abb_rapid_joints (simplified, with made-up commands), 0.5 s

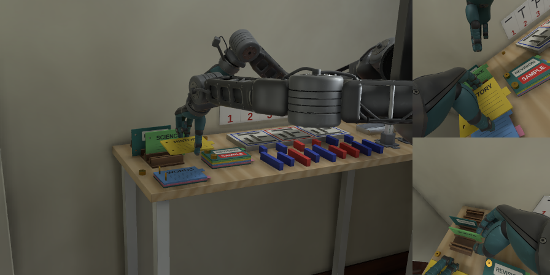R joints 42 43 -25 114 33 -103 110, 592 -283 169, 41 44 -80, 41 -87 -27, 22, tips 15 28 124, 24 66 125, 7 66 125, -10 40 66. L joints 91 8 -99 69 98 -38 -7, 606 -151 95, 8 -11 -99, -40 91 -13, 80, tips 15 1 125, 24 -94 126, 7 -94 125, -10 -42 56. Torso joints 202. Base. Camera 578 1203 541, -1 -95 -30, -100 1 2
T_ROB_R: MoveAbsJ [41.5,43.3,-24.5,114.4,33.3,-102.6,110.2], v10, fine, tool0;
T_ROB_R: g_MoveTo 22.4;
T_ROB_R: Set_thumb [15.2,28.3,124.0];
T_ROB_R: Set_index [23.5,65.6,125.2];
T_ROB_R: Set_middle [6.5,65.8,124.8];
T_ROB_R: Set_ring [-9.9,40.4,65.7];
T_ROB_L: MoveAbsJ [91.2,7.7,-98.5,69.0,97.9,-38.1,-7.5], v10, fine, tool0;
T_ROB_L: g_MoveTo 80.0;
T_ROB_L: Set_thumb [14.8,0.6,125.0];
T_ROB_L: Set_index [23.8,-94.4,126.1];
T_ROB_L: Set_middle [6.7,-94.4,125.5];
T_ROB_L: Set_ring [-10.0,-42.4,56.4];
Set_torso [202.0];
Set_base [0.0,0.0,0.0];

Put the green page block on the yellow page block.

T_ROB_R: MoveAbsJ [37.1,49.1,-31.5,117.3,21.1,-97.4,107.6], v150, fine, tool0;
T_ROB_R: g_MoveTo 22.5;
T_ROB_R: Set_thumb [15.2,28.4,124.0];
T_ROB_R: Set_index [23.5,65.9,125.3];
T_ROB_R: Set_middle [6.5,65.9,124.8];
T_ROB_R: Set_ring [-9.9,40.6,65.5];
T_ROB_L: MoveAbsJ [88.9,3.8,-100.3,64.5,97.3,-41.7,-7.6], v80, fine, tool0;
T_ROB_L: g_MoveTo 65.1;
T_ROB_L: Set_thumb [15.4,-17.0,125.7];
T_ROB_L: Set_index [22.8,-86.8,126.5];
T_ROB_L: Set_middle [6.4,-85.3,125.3];
T_ROB_L: Set_ring [-9.9,-42.0,56.6];
Set_torso [205.1];
Set_base [-0.1,0.1,0.0];
